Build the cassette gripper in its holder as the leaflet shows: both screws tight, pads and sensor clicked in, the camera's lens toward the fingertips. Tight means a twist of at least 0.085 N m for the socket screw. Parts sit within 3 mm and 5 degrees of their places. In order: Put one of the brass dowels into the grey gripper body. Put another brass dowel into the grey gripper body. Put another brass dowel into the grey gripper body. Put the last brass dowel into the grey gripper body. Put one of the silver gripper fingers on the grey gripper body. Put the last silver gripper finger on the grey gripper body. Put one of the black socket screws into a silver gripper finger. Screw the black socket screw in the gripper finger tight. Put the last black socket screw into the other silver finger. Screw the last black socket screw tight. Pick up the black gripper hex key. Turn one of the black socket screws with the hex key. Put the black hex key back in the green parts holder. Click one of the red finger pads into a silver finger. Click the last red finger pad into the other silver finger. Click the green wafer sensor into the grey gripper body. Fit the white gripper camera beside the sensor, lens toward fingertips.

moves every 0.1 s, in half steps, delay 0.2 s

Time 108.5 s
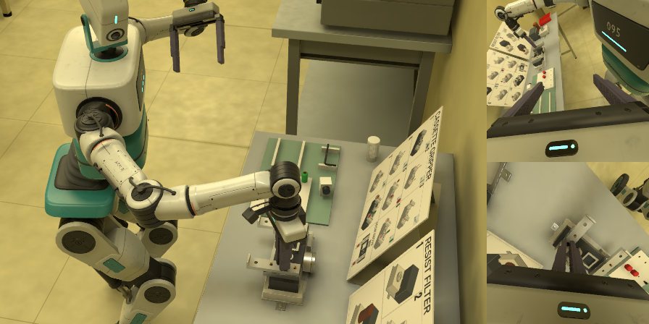C540 R517792502500600500466500594008e445744505 L463748647505563423407532520128e451765744

hold
hold
hold
R500500500500500500514
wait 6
R501488506500494500500
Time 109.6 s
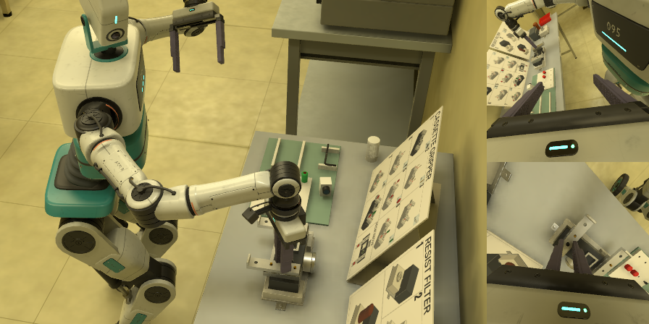C540 R517792502500600500466500594022e445744505 L463748647505563423407532520128e451765744

R501474515500484500500
R502476539500460500500
R503486562500438500500
R503494571498428501500
R505498574501424502500
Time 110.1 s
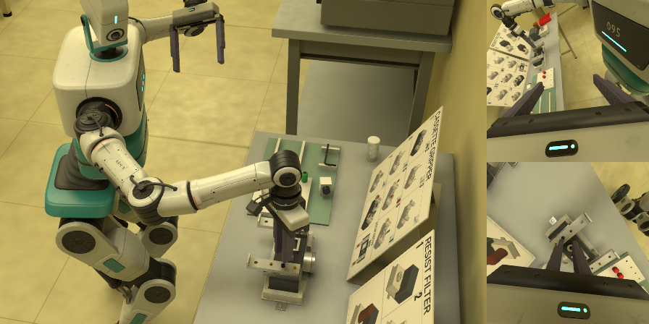C540 R518787510501600500441500580022e446743506 L463748647505563423407532520128e451765744

R505500576501424502500
R503500575500426500500
R503502575500426500500
R503504575502424499500
R504506577502424499500e520494517
